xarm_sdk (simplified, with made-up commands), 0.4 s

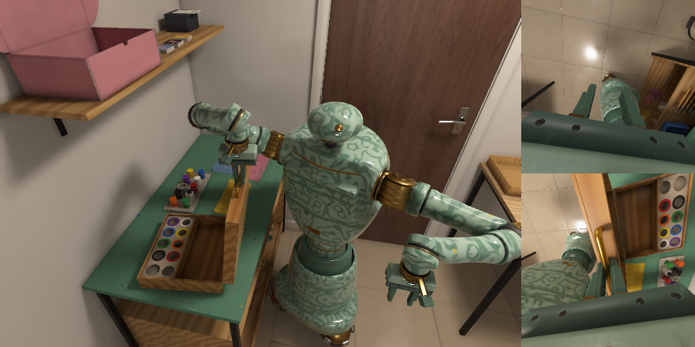R 396 -162 1165, 0 -1 -100, 54 -84 0, 10. L 344 369 948, 0 0 -100, 37 -93 0, 41. Base. Camera 944 355 1750, -63 -50 -60, -61 79 -2
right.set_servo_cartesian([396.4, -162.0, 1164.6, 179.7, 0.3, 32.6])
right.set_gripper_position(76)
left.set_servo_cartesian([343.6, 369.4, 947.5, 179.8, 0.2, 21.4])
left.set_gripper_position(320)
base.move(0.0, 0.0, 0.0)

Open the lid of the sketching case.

right.set_servo_cartesian([391.0, -152.6, 1162.2, 180.0, 0.4, 32.9])
right.set_gripper_position(0)
left.set_servo_cartesian([343.9, 369.4, 947.4, 179.9, 0.2, 21.4])
